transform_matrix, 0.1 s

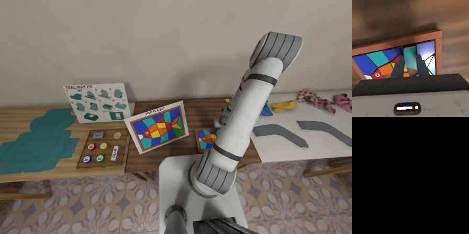R 367 -194 54, 0 0 -100, -12 -99 0, 26. Base. Camera -5 145 820, 56 -4 -83, -8 -100 0
matrix: 0.992 -0.123 0.000 0.367 -0.123 -0.992 -0.003 -0.194 0.000 0.003 -1.000 0.054; gripper: 0.026
base: 0.000 0.000 0.000

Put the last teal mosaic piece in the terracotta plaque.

matrix: 0.992 -0.124 0.000 0.367 -0.124 -0.992 -0.003 -0.195 0.001 0.003 -1.000 0.047; gripper: 0.023
